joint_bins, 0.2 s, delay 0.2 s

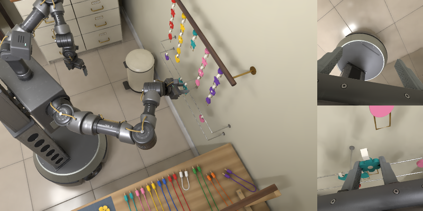R joints 110 66 -104 111 -59 -46 -37, 638 -506 914, 82 -33 -47, -37 -93 0, 37. L joints 114 10 -117 141 -57 -1 -122, 330 120 745, 0 0 -100, 39 -92 0, 110. Torso joints 528. Base. Camera -25 -883 2085, 36 30 -88, 70 -71 4

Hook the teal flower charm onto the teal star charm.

144 113 130 118 110 141 138 84 128 128 128 128 128 128 128 255 128 128 128 128
